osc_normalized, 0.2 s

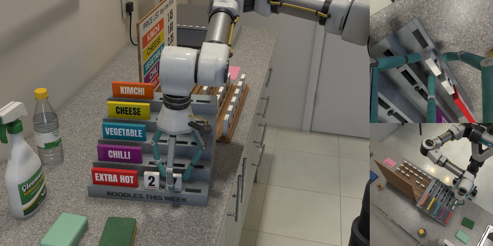R 484 52 62, 5 -3 -100, 82 58 2, 44, tips 0 -28 198, 25 14 198, -24 15 200. Base. Camera 227 921 728, 22 -84 -49, -97 -26 0

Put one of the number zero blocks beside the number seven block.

[0.000, 0.000, 0.000, 0.000, 0.000, 0.000, 0.53, 0.000, 0.000, 0.000, -0.004, -0.006, 0.000, 0.000, 0.000, 0.000, 0.000, 0.000, 0.000]
